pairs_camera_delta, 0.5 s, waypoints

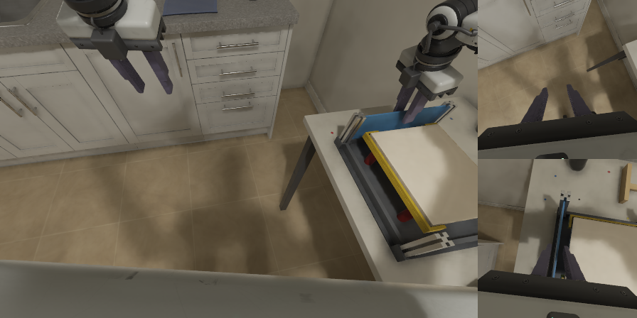R 454 -125 586, 29 49 82, 17 82 -54, 30. L -178 -153 444, 2 29 96, 100 4 -3, 50. Base. Head 3 56. Camera 1332, 0 -56 -83

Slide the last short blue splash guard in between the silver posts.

R: position x=+0 y=-64 z=-95 rotation rx=+0.0 ry=+0.0 rz=-0.1 | L: position x=+0 y=+0 z=+0 | head pan=+0.0 tilt=-0.1
